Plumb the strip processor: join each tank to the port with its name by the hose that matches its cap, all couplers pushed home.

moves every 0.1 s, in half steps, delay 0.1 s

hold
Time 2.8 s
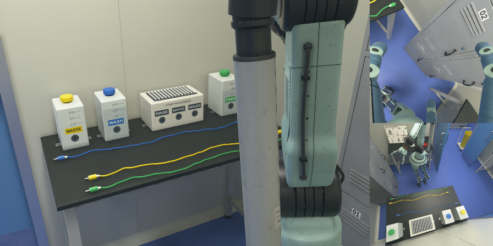C526 R592580497554573542575480437142t500418647i571541647m429541647e546514386

E502504
E507512
E509516
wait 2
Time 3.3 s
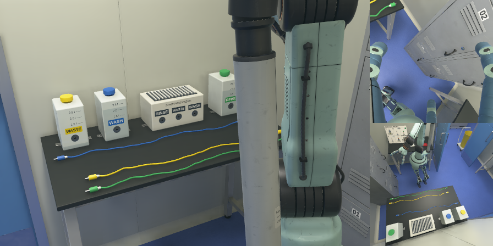C526 R592580497554573542575480437142t500418647i571541647m429541647e546514386

hold
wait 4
Rt500508500i493496500m507496500
Rt500512500i490494500m510494500
R500498500t500511500i490495500m510495500
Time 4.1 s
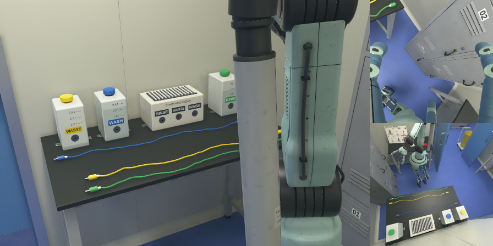C526 R592580497554573542575480437138t500423647i566538647m434538647e546514386

Rt500508499i491495499m509495499
Rt500506500i491495500m509495500
Rt500505500i491494500m509494500
Rt500506500i490494500m510494500
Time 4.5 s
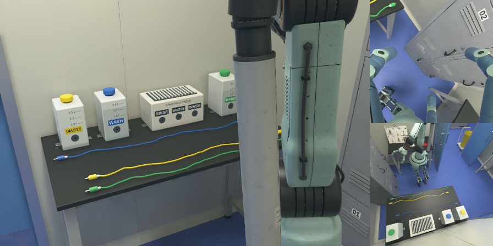C526 R592580497554573542575480437111t500434647i554532647m446532647e546514386

Rt500507500i490494500m510494500
Rt500508500i490494500m510494500
Rt500508500i490494500m510494500
Rt500508500i490494500m510494500
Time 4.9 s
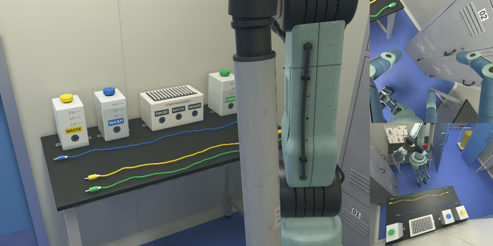C526 R592580497554573542575480437084t500444647i541523647m459523647e546514386

Rt500508500i489494500m511494500
Rt500508500i489494500m511494500
Rt500511500i489494500m511494500
Rt500512500i495497500m505497500
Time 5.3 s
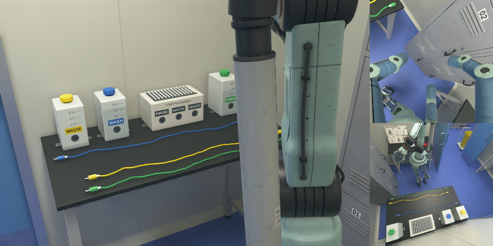C526 R592580497554573542575480437061t500453647i530517647m470517647e546514386

Rt500512500i495497500m505497500
Rt500512500i496498500m504498500
Rt500502499i497498499m503498499
Rt500508497i487492495m513492495
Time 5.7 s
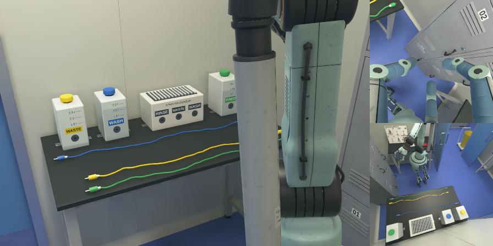C526 R592580497554573542575480437041t500469647i523513647m477513647e546514386

Rt500503500i498499500m502499500
Rt500511498i489494496m511494496
Rt500498501i506503502m494503502
Rt500500501
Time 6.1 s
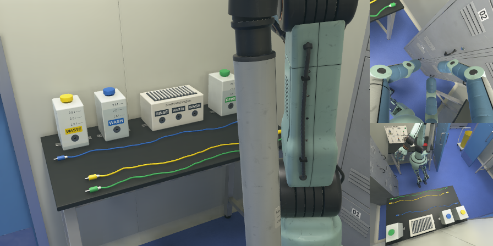C526 R592580497554573542575480437023t500476645i515509644m485509644e546514386

hold
Ri503502501m497502501
hold
hold
hold
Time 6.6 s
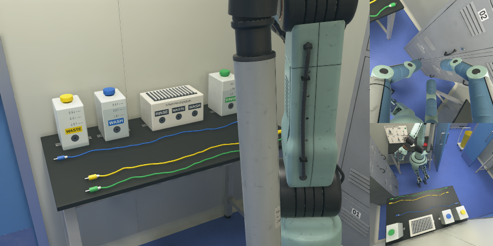C526 R592580497554573542575480437036t500474646i522513647m478513647e546514386

R498500500498498500500
R496500501494494497500
R494500501493490495500
R489500502487484494500
R486500502483478491500
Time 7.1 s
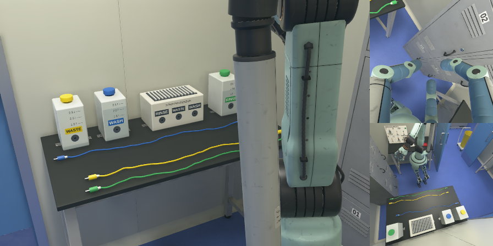C526 R591580497554573541578475442036t500474646i522513647m478513647e546514386

R483500503480472488500
R481500503476468486500
R477502502472464485500
R473500504468458483500
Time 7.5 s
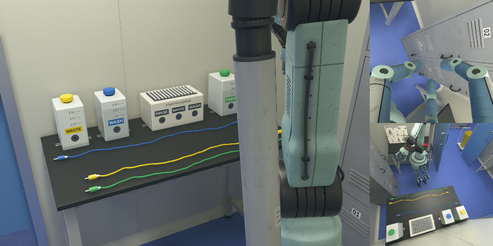C526 R587580498552575541585459467036t500474646i522513647m478513647e547514387

R469500503466454482500
R467500503464450482500
R465500502463444480500
R464500500461440479500
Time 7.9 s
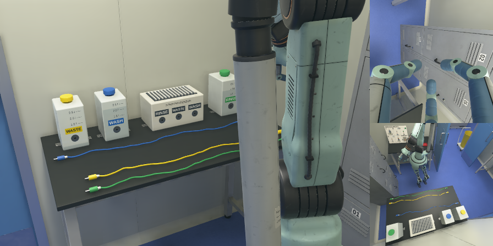C526 R580580498549578539582444511036t500474646i522513647m478513647e549514388

R462500500459438479500
R460500497457434477500
R458500497457432477500
R456500497457430479500
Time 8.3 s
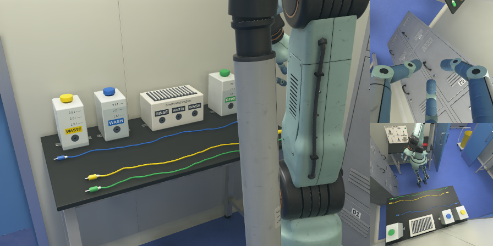C526 R571580498545582536553443563036t500474646i522513647m478513647e551514389

R456500495457428479500
R454498494459426479500
R440500492462422484500
R413502489471414491500
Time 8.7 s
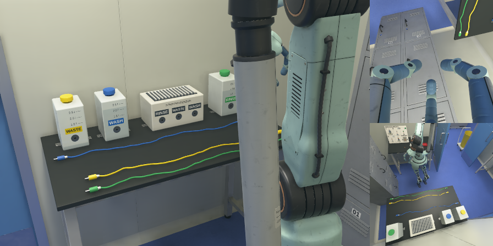C526 R560580497539586533499464593036t500474646i522513647m478513647e552513391

R381504482478408498500
R367502472485404504500
R368500464491406505500
R378496455493410503500
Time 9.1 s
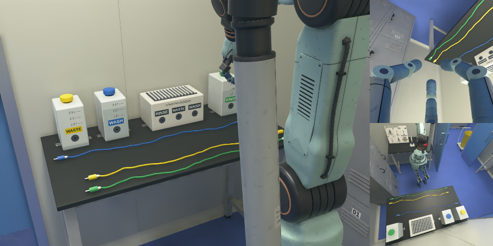C526 R529581491512590541430479568036t500474646i522513647m478513647e559514386

R389492451497416504500
R399490449501422506500
R411490449503430505500
R423488451503436505500
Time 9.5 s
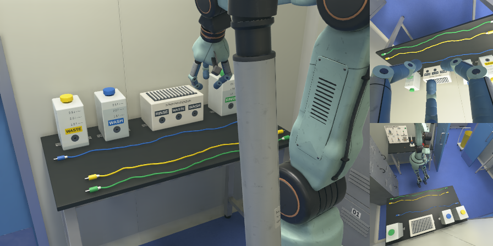C526 R509579481490591541405478524036t500474646i522513647m478513647e566514384

R435488453503444505500
R446490459505452505500
R457490464505460505500
R468492470503470505500
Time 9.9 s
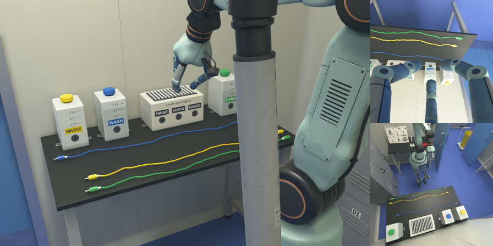C526 R493576470471588537405477480036t500474646i522513647m478513647e571515383

R479494480504480503500
R488496488502488502500
hold
hold
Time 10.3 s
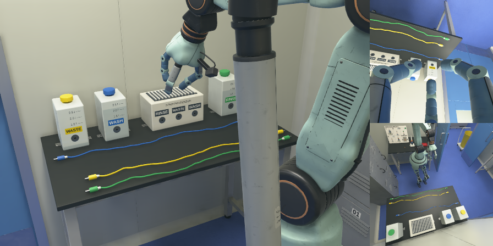C526 R490575467466587535408476470036t500474646i522513647m478513647e573515383

R500500500500500500500 E501501
E510516
E526544
E545577
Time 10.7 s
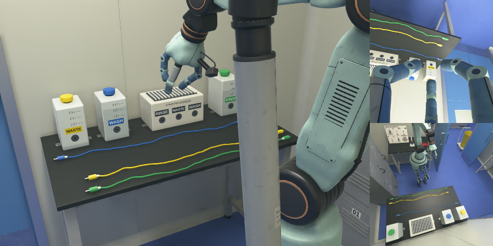C526 R490575467466587535408476470036t500474646i522513647m478513647e573515383

E559600
E562605
E553590
E534558
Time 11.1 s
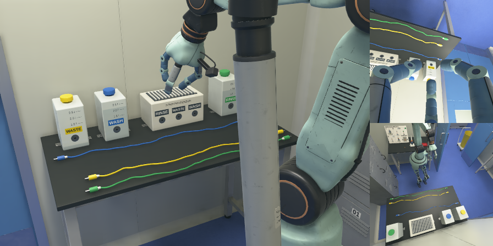C526 R490575467466587535408476470036t500474646i522513647m478513647e573515383

hold
hold
hold
hold
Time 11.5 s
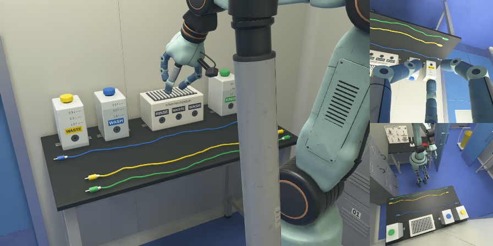C526 R490575467466587535408476470036t500474646i522513647m478513647e573515383

hold
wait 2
B505498497
B513495493
R497502505 B523491487
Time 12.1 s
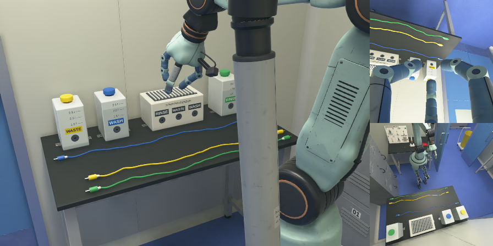C526 R490575471466587535407476472036t500474646i522513647m478513647e572515385

B533487481
B542483477
B548480473
B554477470
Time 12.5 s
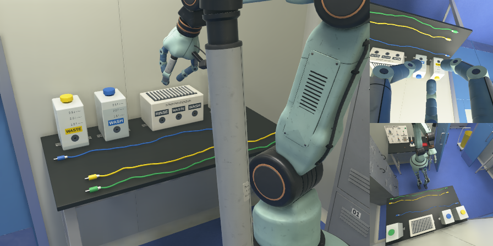C526 R488575491469587537406476478036t500474646i522513647m478513647e564515402

B558476467
B560475466
B560475466
B559475466
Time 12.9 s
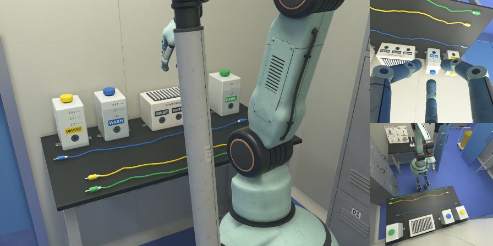C526 R487575525473587540404476488036t500474646i522513647m478513647e553515427

B556476468
B553478470
B547481473
B540484477
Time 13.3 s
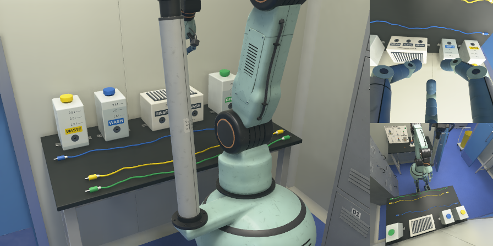C526 R490575555477587542403476497036t500474646i522513647m478513647e547515451

B531487482
B522491488
B512495494
hold
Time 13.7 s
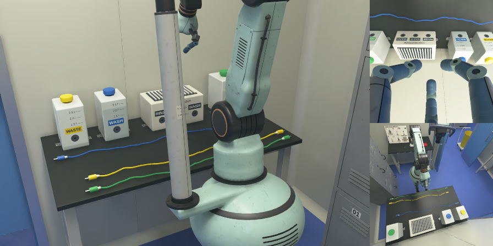C526 R492575568478588543403476501036t500474646i522513647m478513647e544515462

hold
B500500500
R500508500e500506500
R499522504e500518500
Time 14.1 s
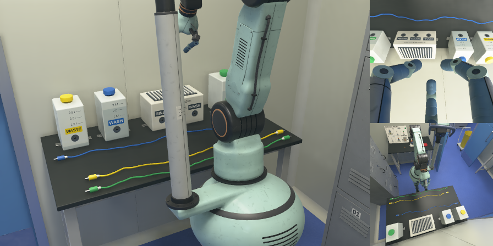C526 R492576567478587543403476500036t500474646i522513647m478513647e545516462

R500532500e500532502
R501540496500500500500e500540500
R500548498e500542500
R500546502e500540500
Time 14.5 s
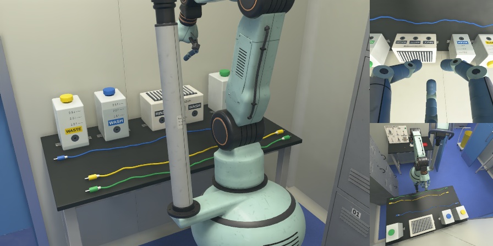C526 R492585567478588543403476501036t500474646i522513647m478513647e544523462

R500546502e500538500
R500542500e500536500
R500536500e500536500
R500536502e500538500
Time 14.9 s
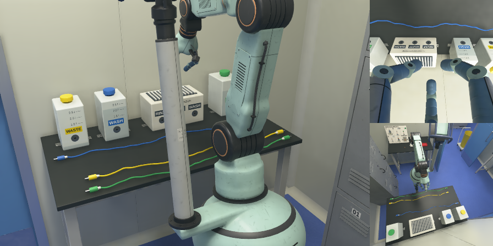C526 R492594567478588543403476501036t500474646i522513647m478513647e544532462

R500542502e500540502
R500544500e500540500
R500540500e500540500
R500540500e500542500
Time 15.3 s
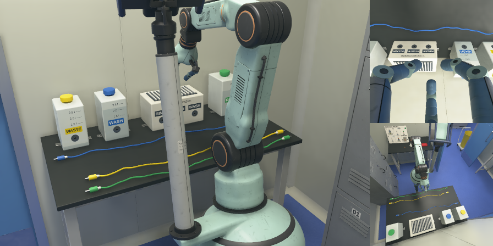C526 R492604568478588543403476501036t500474646i522513647m478513647e544541462

R500540500e500542500
R500536500e500542498
R500522500e500540498
R500508498
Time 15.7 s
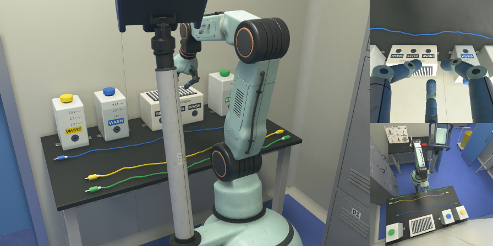C526 R492611568478588543403476501036t500474646i522513647m478513647e544550462

hold
hold
hold
hold
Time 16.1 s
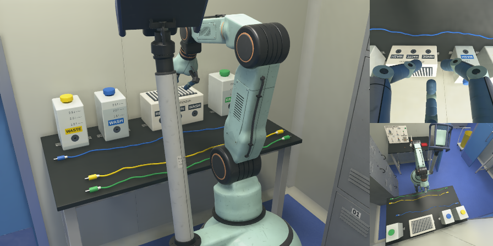C526 R492611567478588543403476501036t500474646i522513647m478513647e545550462

R489506504500498500500
R474510507500494498500
R455516511498490498500
R438520516497486495500
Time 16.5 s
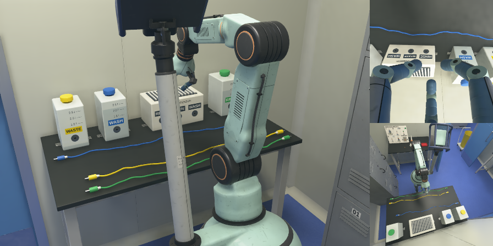C526 R486613569478588542403477497036t500474646i522513647m478513647e545550467

R420526521495480495500
R410530523495478495500
R406532522497478495500
R404532521497478495500
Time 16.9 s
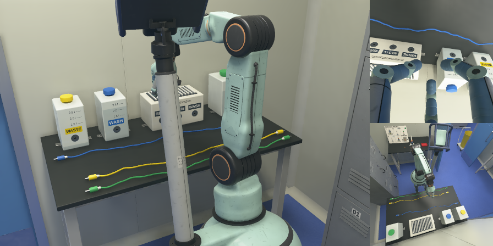C526 R467619573476591535403481482036t500474646i522513647m478513647e537549485

R403534517495478495500
R404534511495476495500
R404536501497476495500
R405538493496478497500
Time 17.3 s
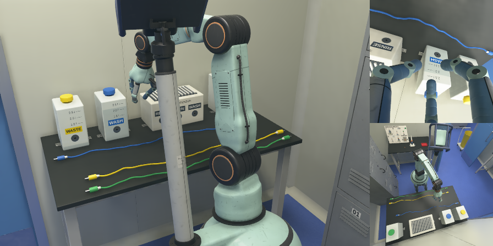C526 R445627575476593528407486466036t500474646i522513647m478513647e524551500

R404538489496478497500
R407538487497478495500
R407540483495476495500
R408542481495476495500
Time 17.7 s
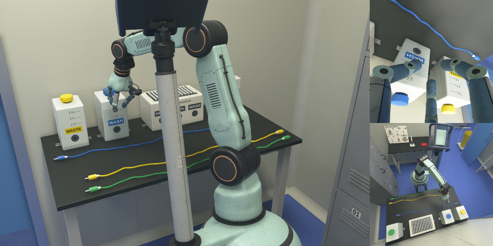C526 R422637571476595519415489449036t500474646i522513647m478513647e509557510

R411544478497478495500
R411546474497478495500
R412546472495478497500
R410548472495478497500
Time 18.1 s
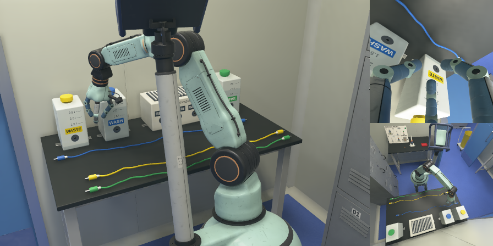C526 R404646566477597513422490438036t500474646i522513647m478513647e493567516

R412548472495478495500
R414546470497478495500
R416546473497478495500
R422544474496480497500
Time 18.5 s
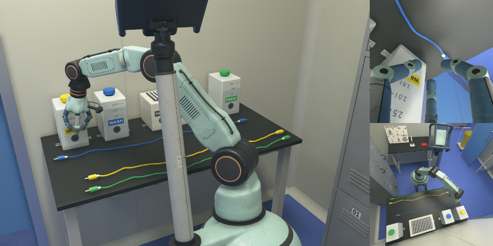C526 R383658559481598505435492425036t500474646i522513647m478513647e475582518

R431542476496484497500
R445534479496488497500
R462524484498492500500
R479516492500494500500
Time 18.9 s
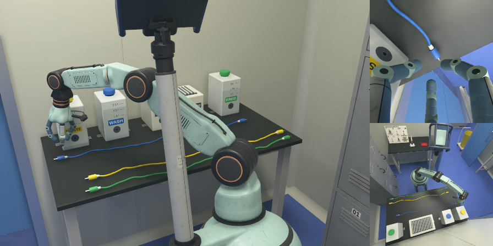C526 R373664555483599502441491420036t500474646i522513647m478513647e464596519

R490506498
R496502499
hold
hold
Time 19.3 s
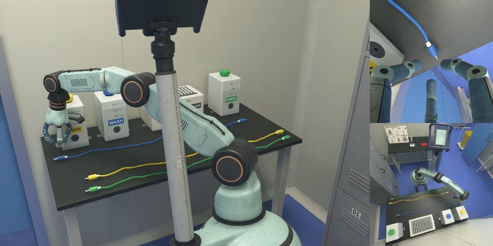C526 R372665554483598502442492419036t500474646i522513647m478513647e463598518

R502500500500496502500
R502500500499492504500
R504500499499486506500
R505500495501480506500
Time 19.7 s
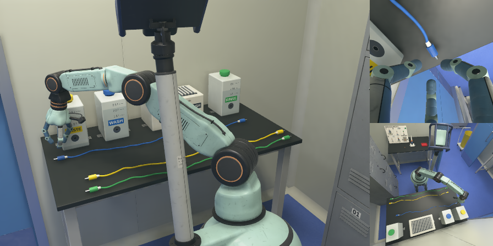C526 R372665554480598500448490415036t500474646i522513647m478513647e464595519

R507500495500474508500
R507500495500470510500
R507500495500468512500
R507500493500468512500
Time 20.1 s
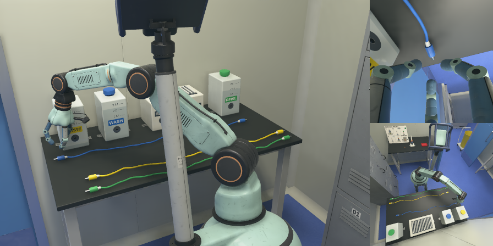C526 R374665553473596496468487406036t500474646i522513647m478513647e469590520

R507500495498470512500
R507500495498470510500
R507502495500468510500
R507502495500468512500
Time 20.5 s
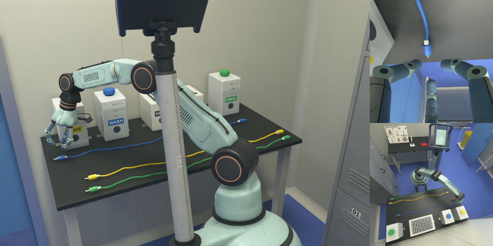C526 R375665551468594488493485401036t500474646i522513647m478513647e472587521

R507500495500468512500
R507500495500470510500
R507500495500472510500
R507500495498476508500
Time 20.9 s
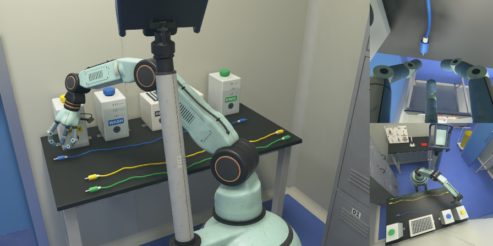C526 R376665550463591480517486402036t500474646i522513647m478513647e474586523

R505500497499484506500
R500500498499490504500
R500500500
R500500500500498500500
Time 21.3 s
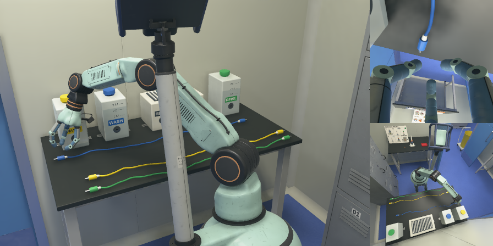C526 R377665550463590477526486404036t500474646i522513647m478513647e474586523

hold
hold
R497510504
R496520507500502500500
